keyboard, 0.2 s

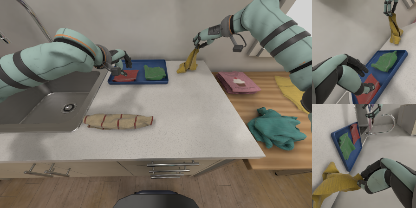R 203 193 524, 0 77 64, -98 -12 13, 0, tips 14 37 102, 18 47 104, 3 47 104. L -118 230 383, 15 93 34, -26 37 -89, 27, tips 12 -20 104, 18 -59 105, 3 -60 105. Base. Head 0 35. Camera 1263, 0 76 65, 100 0 0

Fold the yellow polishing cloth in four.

R> thumb -1 2 0 index 0 -1 0
